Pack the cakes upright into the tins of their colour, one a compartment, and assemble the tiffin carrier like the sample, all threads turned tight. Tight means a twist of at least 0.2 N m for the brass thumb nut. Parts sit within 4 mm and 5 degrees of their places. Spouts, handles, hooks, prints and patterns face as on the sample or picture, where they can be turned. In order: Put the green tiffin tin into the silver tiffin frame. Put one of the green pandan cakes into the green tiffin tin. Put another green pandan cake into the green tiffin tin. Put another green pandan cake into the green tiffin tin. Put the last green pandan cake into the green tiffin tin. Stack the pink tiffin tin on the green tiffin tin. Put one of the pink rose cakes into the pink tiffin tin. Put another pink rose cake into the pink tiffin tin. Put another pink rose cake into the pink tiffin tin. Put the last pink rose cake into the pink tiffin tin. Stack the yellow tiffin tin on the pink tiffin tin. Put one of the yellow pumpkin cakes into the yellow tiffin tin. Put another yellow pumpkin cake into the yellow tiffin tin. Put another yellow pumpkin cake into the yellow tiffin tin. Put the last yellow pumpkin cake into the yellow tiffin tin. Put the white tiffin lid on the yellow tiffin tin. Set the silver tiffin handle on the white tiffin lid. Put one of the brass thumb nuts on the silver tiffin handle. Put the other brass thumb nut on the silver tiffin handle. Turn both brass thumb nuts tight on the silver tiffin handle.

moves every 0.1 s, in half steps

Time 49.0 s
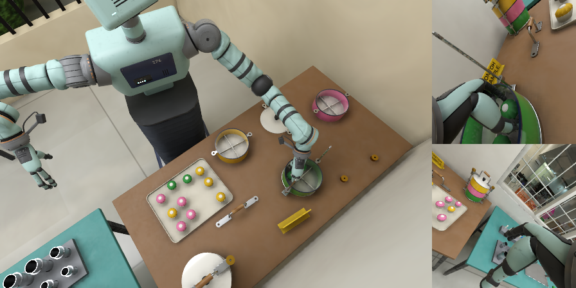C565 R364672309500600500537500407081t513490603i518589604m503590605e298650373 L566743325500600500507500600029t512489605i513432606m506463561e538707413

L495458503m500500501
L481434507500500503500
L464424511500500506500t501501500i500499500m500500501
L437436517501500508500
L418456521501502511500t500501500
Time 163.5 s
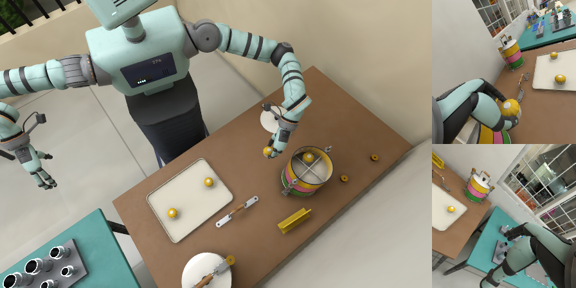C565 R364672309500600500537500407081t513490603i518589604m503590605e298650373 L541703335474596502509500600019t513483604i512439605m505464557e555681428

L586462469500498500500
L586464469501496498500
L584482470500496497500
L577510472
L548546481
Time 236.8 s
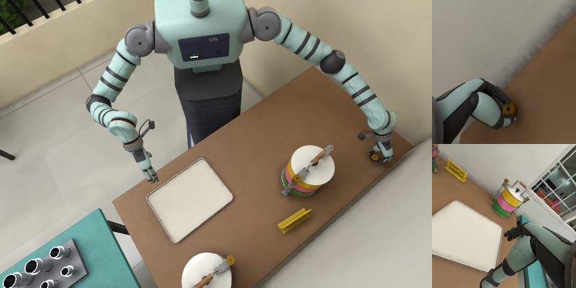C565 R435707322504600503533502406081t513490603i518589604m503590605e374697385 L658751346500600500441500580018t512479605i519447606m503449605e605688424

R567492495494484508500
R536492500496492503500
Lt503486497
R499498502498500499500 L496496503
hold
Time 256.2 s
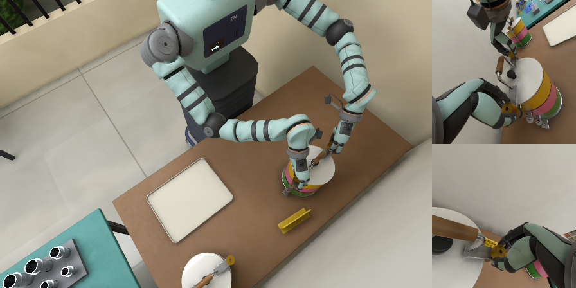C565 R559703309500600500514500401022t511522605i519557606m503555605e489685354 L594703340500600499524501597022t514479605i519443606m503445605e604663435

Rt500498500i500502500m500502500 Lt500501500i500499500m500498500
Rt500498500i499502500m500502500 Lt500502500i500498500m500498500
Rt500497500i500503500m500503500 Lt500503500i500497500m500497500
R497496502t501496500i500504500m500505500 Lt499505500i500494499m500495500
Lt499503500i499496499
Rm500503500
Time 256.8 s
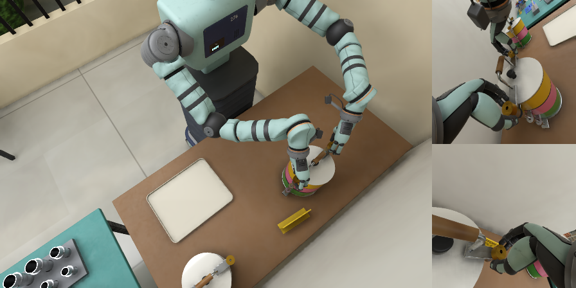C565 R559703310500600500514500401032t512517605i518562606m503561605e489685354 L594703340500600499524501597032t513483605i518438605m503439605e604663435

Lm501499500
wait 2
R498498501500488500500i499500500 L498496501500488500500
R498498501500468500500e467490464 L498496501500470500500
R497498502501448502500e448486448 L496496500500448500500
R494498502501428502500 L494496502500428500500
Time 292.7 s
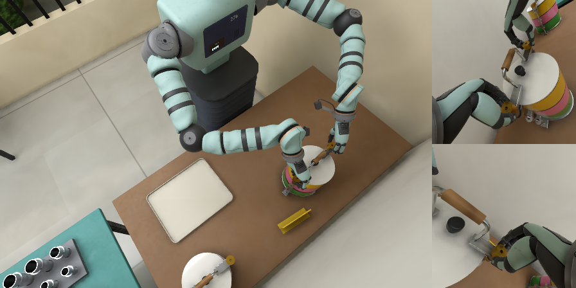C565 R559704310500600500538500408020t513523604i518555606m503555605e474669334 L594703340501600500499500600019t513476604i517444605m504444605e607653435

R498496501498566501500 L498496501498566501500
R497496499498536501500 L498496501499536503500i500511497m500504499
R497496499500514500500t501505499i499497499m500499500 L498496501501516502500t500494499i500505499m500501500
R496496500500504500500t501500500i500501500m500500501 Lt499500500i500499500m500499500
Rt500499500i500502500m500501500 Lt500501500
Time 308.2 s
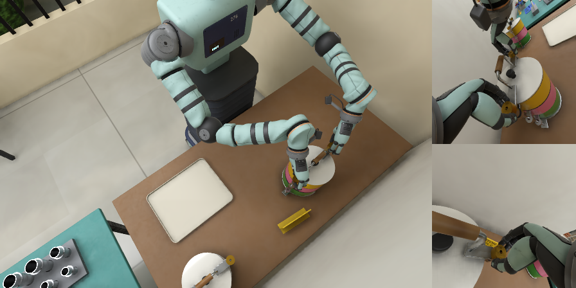C565 R559704309500600499514499401025t512520605i518558606m503556605e485681347 L594703340500600500525501597024t514479604i518442605m503442606e597675433

hold
hold
hold
hold
hold
R498498501500490500500 L498498501501490497500
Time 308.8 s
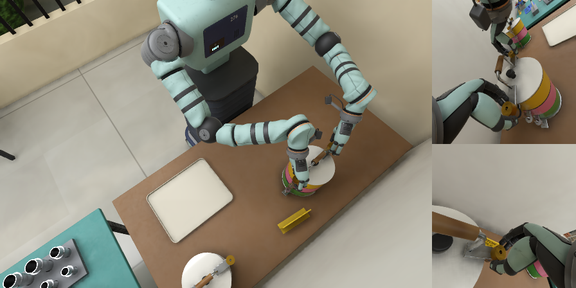C565 R559704309500600499515499401032t512517605i518562606m503561606e485681347 L594703340500600500524500597032t513483604i518439605m503438606e597675433

R497498502500472500500 L496498500501472497500
R497496502500452500500 L496498500500450500500
R497496502500432500500 L497498502500430500500
R497496502500420500500 L497496502500420500500
R497496502502416499500 L496496500500416500500e472516475
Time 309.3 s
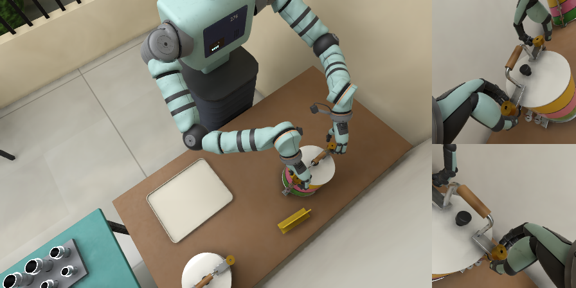C565 R559704310500600499567500426032t512517605i518562606m503561606e474680340 L594703340500600500465500594032t513483604i518439605m503438606e596677434

R496496500503414501500 L497496499499416498500
R497496499500414500500 L499496498499416498500
R498494501502414499500 L499496498500414500500
R498496501502416499500 L498498501500414500500
R498496501502430499500t500506500i500493500m501494500 L498498504501430497500t500495500i500505500m500506499
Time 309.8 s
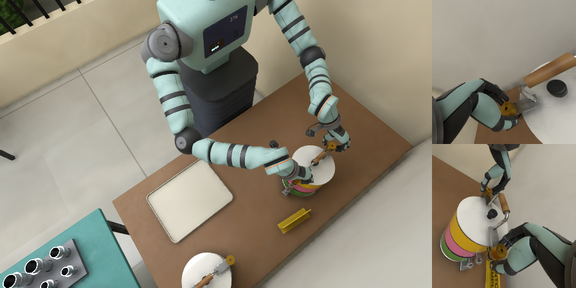C565 R559704309500600499600500497032t512517605i518562606m503561606e469675335 L594703339500600500408500540032t513483604i518439605m503439606e583680422

R499494503500458500500 L498496504501458497500
R500496504500482500500t500506500i500493500m500494500 L498498504500482500500t500495500i500505500m500506500
R500496504500494500500t500505500i500498499m500499500 L498498504500494500500t500496500i500505500m500502500
R498496504t500504500 Lt500496500i500503500m500499500
Rt500501499i500494498m500498499 Lt500499500i500501500m500501500
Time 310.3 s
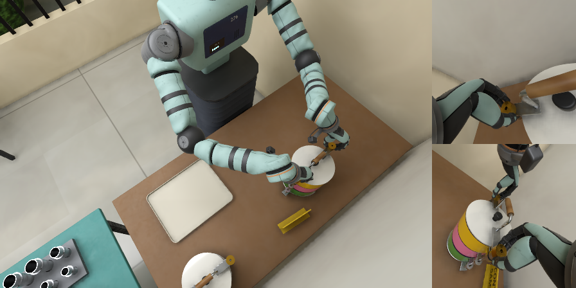C565 R559704310500600500599500511021t512524605i518558606m503556606e471674335 L594703339501600500404501527021t513477605i518444606m503443605e577680418

R497496502500508500500t501506498i500490498m500495498 L498496504500510500500t500495499i499504499m500504499
R498496504500526500500t502511497i499486497m500493498 L498498504500528500500t500491497i499507497m500506498
R498496504500548500500t502514496i499486497m500493498 L498498504500548500500i499508498
R497496502500570500500e490518506 L498496504501568502500t500490498i500508498m501506499e557488542
R497496502499582498500m501495498 L499496506501580502500t500489497i500509498m501506499
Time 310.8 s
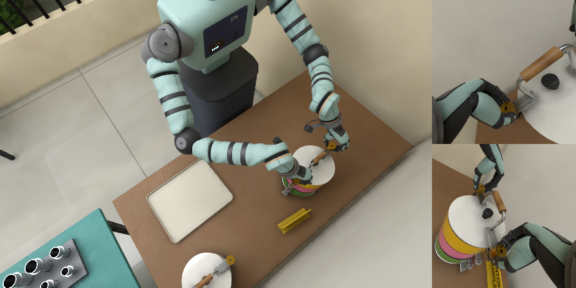C565 R559704310500600500595500469018t512524604i518556606m503554605e468676335 L594703339501600500424500565019t514476604i518445605m503445606e586680425

R499496503497586499500i499487496 L499496506500584500500t500487496i500510497m501506498
R499496503500586500500 L498496504500586500500m500507497
R498496501500586500500 L499496503501586502500
R498496501497586499500 L499496503501584502500
R498496501497586499500 L499496503500584500500
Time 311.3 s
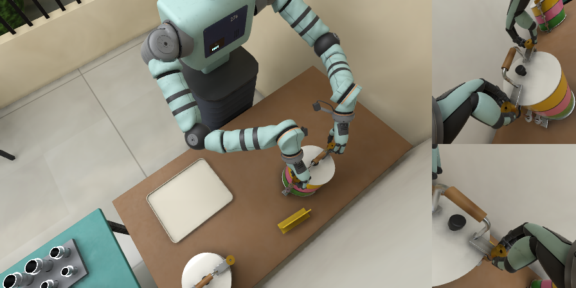C565 R559704310500600500542500409018t512523604i518555606m504553605e476680340 L594704340501600501495499600018t514476604i518445605m503445605e597676434

R498496501500572500500 L499496503498572501500
R498496501498544501500 L501496502498544501500
R498496501498520501500t501508498i500494498m500498499 L498496501500518500500t500493498i499505499m501503499
Rt500501500i500499500m500499500 L498496501500506500500t500499500i500501500m500501500
Rt500499500i500501500m500501500 Lt500501500i500499500m500499500
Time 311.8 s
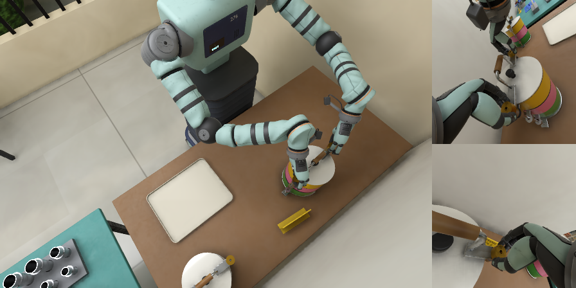C565 R559704309500600500514500401020t512522605i518556606m504554605e485680346 L594703340501600499524500597020t514477604i518445605m503445605e598674433

Rt501499500i500502500m500502500 L498496501t499501500i500498500m500498500
Rt501499500i500503500m500503500 Lt499502500i500498500m500497500
Rt501498500i500503500m500503500 Lt499502500i500497500m500497500
Rt501495500i500506500m500506500 Lt499505500i500496500m500495500
Ri500504500
Rt500498500m500504500 Lt499503500
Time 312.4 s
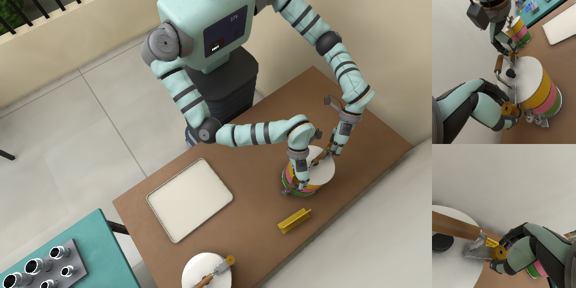C565 R559704309500600500514500401032t513517605i518562606m504561605e485680346 L594703340501600500524500597031t513483604i518439605m503438605e598674433

Li500499500
R497496502499492498500 L497496502500490500500
R497496502499474498500 L497496502500472500500
R497498502500452500500 L498496501500452500500
R497498502501430502500 L498498501500432500500
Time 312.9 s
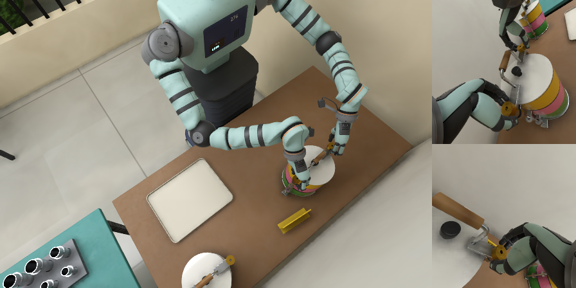C565 R559704310500600499540500409032t513517605i518562606m504562605e480680343 L594703340501600500496500600032t513483604i518439605m503438605e598675434

R496496500501420502500 L497498502500420500500m501500500
R496496500502416499500 L496496500500416500500
R497498502502414499500 L497496499500416500500
R497498499500414500500 L497498499499416498500
R497496499502416499500 L498498501499414498500
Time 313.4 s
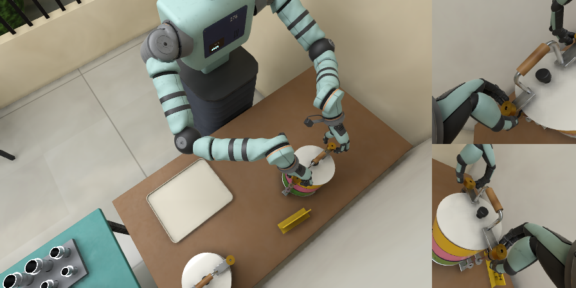C565 R559704310499600499594501466032t513517605i518562606m504562605e468677336 L594704339500600500425500566032t513483604i518439605m504438605e591677428

R498496501502416499500 L498496501500414500500
R498494501501428497500t500506500i500493499m500495500 L498496501500430500500t500495500i500505500m500505500
R499496503502458499500 L497498502501458497500
R499496503500482500500t500506500i500493500m500495500 L496498505502482499500i500505500m500505500
Rt500505500i499500500m500495500 L499496506500494500500t500496500i500505500m500505500
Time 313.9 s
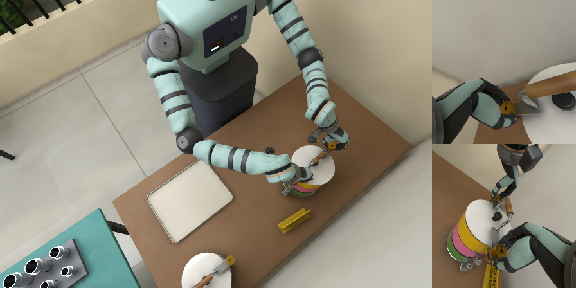C565 R559704309500600500599500511022t513523605i518558606m504557605e470673334 L594703339500600500404500527023t513479604i518443606m504443606e580679418

Rt500504500m500495500 Lt500496500i499500500m499500500
Rt500501500i500497500m499500500 Lt500501500i499502500m500501500
R498496504500508500500t501506498i500492499m500499499 L497498502500510500500t500495499i499505499m500502499
R499496503500526500500t501511496i500489497m500496498 L498498504500528500500t500490497i500510497m500505498
R498498501500548500500t502515495i499487496m500494497 L498496504500548500500t501486496i500511497m500506498
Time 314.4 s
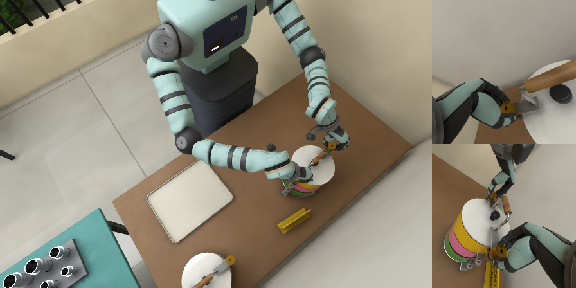C565 R559704310500600500600500496019t512524604i518556606m503555605e469674334 L594704339501600500409501541020t513477604i518444606m503444605e582679420

R499496503500570500500t502510498i499492498m500497499 L498496504500568500500
R498496504498580501500t502510497i499491498 L499496506500580500500t501487496i499511497m500506498
R499496503500584500500t502512496m501497499e513514513 L499496503501584502500
R500496500499586498500t502513496i499489497 L499496503501586502500
R500496500499586498500t501512497i499490497 L500496504500586500500
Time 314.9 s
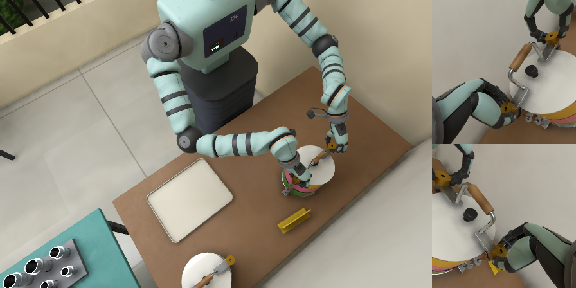C565 R559704310500600499569500427019t513524604i518556606m504554605e470677337 L594704340501600500464500593018t514476604i518445606m503445605e595676432

R500496500500584500500t501514496i499490497m500497499 L500496504500586500500
R500496500500584500500i499490497 L499496503501584502500
R498496501499572498500t502516495 L501496502501570502500
R498496501500544500500 L501496502498544501500
R498496501500518500500i500490497 L498496501498520501500t498487496
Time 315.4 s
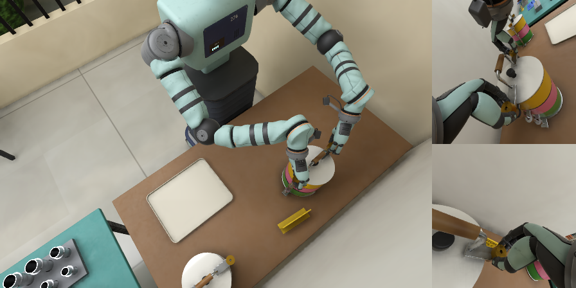C565 R559704310500600500515500401019t512523604i518555605m504554605e483679345 L594704340501600499523500597018t515476604i518445606m503445605e599673434

R498496501500506500500
Lt497489497i500509497m501504499
Lt498491498i500507498m501503499
hold
Rt501509498i499495499m500499500 Lt499495499i499504499m500502499
Rt500501500i500499500m500499500 Lt500499500i499500500m499500500
Rt500499500i500501500m500501500 Lt501500500i500499500m500499500
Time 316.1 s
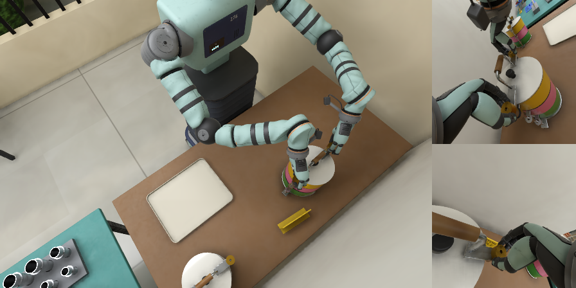C565 R559704310500600500514500401021t512522605i518556606m504555605e484679345 L594703340500600500524500597021t513478605i518444606m503444605e598673434

Rt500499500i500501500m500502500 Lt500501500i500498500m500498500
Rt500499500i500502500m500503500 Lt500502500i500498500m500498500
Rt500498500i500503500m500503500 Lt500502500i500497500m500497500
Rt501495500i500505500m500505500 Lt499505500i500495500m500495500
Lm500496500
Rt501498500m500503500 Lt499502500
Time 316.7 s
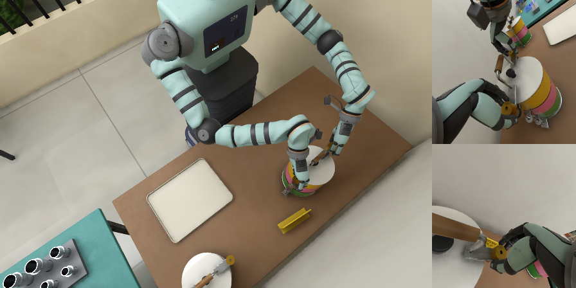C565 R559704309500600500514500401031t512517605i518561606m503560605e484679345 L594704340500600500524500597031t513482605i518439606m503439605e598673434

Lt500501500
R497498502500490500500 L498496501500492500500
R497496502500472500500 L498496501500474500500
R497496502500452500500 L497496502500452500500
R497496502500432500500 L497496502500432500500
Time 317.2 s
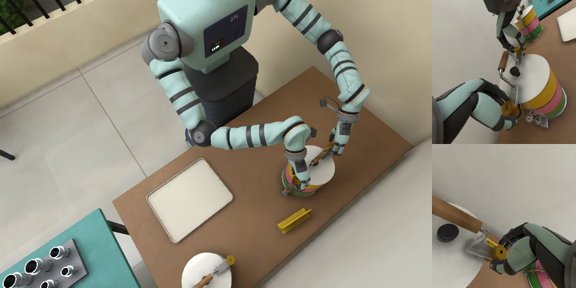C565 R559704310500600500534500406032t512517605i518562606m503561605e479679342 L594704340500600500504500600033t513483605i518438606m503438605e599673435

R497496502500420500500i499500500 L496496500499420498500
R496496500500416500500 L494496499499416498500e475514476
R496498500502414499500 L497496499500414500500
R498498501502414499500 L498498501500414500500
R498496501502416499500 L497496499500416500500
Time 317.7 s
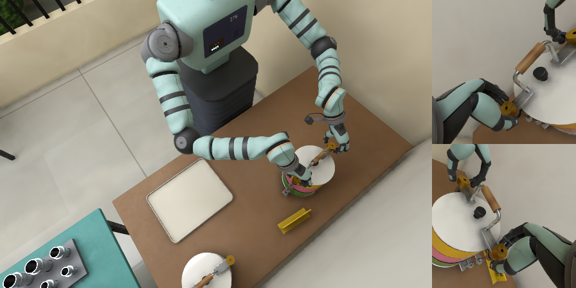C565 R559704310499600499591500459032t512517605i517562606m503561605e467676335 L594704340500600500431500572033t513483605i518438606m503438605e592677428

R498494501502416499500 L498496501500416500500
R498494501502428499500t500506500i500493500m500495501 L499498503499428498500t500495500i500506500m500505500
R499496503499458498500 L497498502501458497500
R499496503499482498500i500493500m500495500 L498498504502482499500t500495500i500506500m500505500
R499496503500494500500t500505500i500499499m500494499 Lt500495500i500506500m500506500
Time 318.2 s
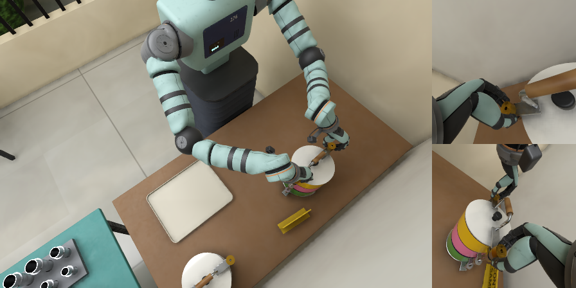C565 R559704309501600499599499510023t513522605i517558606m503557606e470672334 L594704339501600500404501528023t513479605i518443606m503443605e581678419

Rt500504500m500493499 L498496504i500502500m500506500
Rt500503499i500493498m500498499 Lt499500500i500503500m500501500
R498496504500510500500t501510496i500488497m500497498 L498498504500508500500t500492498i499508498m501502499
R498498504500528500500t502515495i500486497m500495498 L498498504500526500500t501484495i499513496m501505497
R498498504500548500500t503517494i499486496m500494497 L498496504500548500500t501481494i499514495m501507497
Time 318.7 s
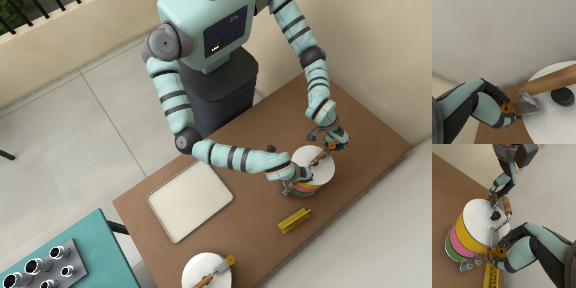C565 R559704310500600500600500501019t512524604i518556605m503555605e469673334 L594704339501600500407501536019t513477605i518445606m503445606e583678420

R498496504500568500500t503519494i499485496m500494498 L498496504500568500500t501480493i499515494m500507497
R498496504500580500500t504520493i499484495m501493497 L498496504500582500500t501480493i499515494
R499496503500586500500 L499496506501586502500m500507497
R499496503500586500500 L499496506501586502500
R498496501498586501500e544514524 L500496504500586500500
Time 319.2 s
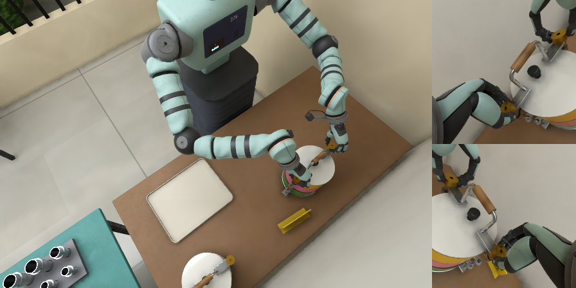C565 R559704310500600500575500434018t512524604i519556606m504555605e469675335 L593704339501600501456500590018t513476604i518446605m503445605e596676432

R498496501497586499500 L500496504500586500500
R498496501497586499500 L502496503501584502500
R500496500498572501500 L501494502498570501500
R500496500498544501500 L501494502498544501500
R498496501500520500500t502512497i499492498m500497499 L500496500500520500500t500489497i499508498m500504499
